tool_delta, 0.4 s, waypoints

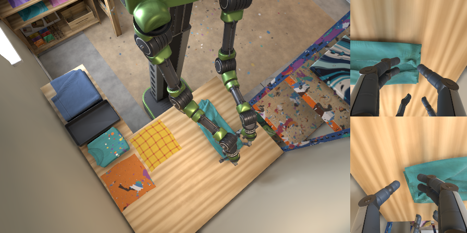R 431 1315 151, 14 99 1, -53 6 85, 36, tips 0 -27 145, 12 26 147, -12 26 146. L 517 1311 259, -4 99 -12, 58 -8 -81, 36, tips 0 27 146, 12 -26 147, -12 -26 147. Base. Camera 1399, 7 95 30, 100 -7 0

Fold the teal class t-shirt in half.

R493498505499502497501t500500500i500500500m500500500 L501529508501500501501t500500500i500500500m500500500 B500500500
